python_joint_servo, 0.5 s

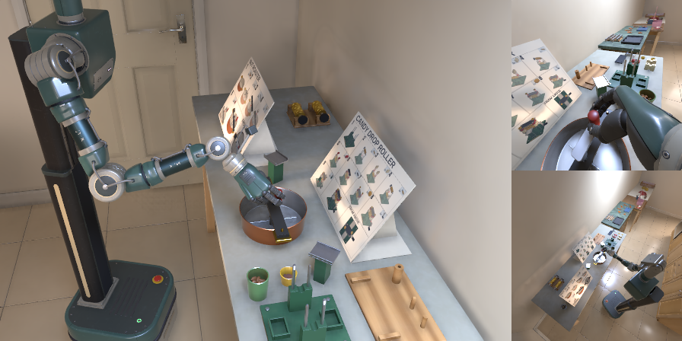R joints 23 15 -22 91 -9 -65 95, 674 -148 167, 54 37 -76, 56 -83 -1, 17, tips 15 29 124, 25 60 125, 6 62 125, -10 43 56, -22 42 51. Torso joints 846. Base. Camera 812 -1260 1048, -15 80 -58, 98 18 0
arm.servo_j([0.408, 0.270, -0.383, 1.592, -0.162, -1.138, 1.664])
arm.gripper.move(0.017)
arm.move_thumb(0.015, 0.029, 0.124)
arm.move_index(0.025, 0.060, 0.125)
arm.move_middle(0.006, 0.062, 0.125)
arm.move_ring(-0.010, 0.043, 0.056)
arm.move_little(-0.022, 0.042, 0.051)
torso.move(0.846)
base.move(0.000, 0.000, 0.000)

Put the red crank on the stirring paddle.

arm.servo_j([0.392, 0.260, -0.384, 1.552, -0.184, -1.088, 1.680])
arm.gripper.move(0.002)
arm.move_thumb(0.019, 0.050, 0.117)
arm.move_index(0.022, 0.048, 0.121)
arm.move_middle(0.006, 0.054, 0.122)
arm.move_ring(-0.011, 0.043, 0.056)
arm.move_little(-0.021, 0.041, 0.051)
